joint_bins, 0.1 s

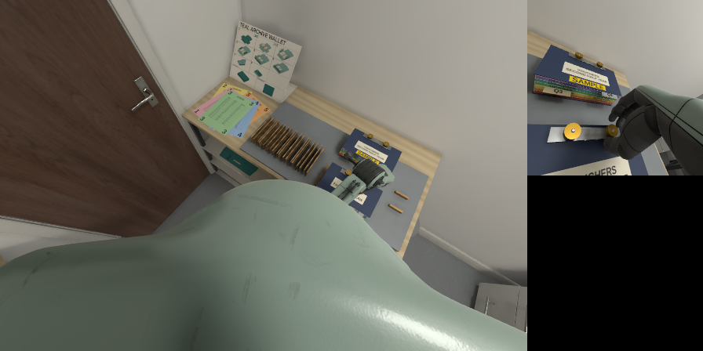R joints 40 7 113 -13 -81 17, 477 -367 904, 3 -6 -100, 51 -86 7, 32, tips 20 30 149, 31 82 150, 8 82 150, -13 48 79. Torso joints 669. Base. Camera 90 11 1627, 42 8 -90, 18 -98 0

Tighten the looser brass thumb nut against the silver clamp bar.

128 128 128 128 128 128 72 128 128 128 128 128 128 128 128 128 128 128 128 128 128 128 128
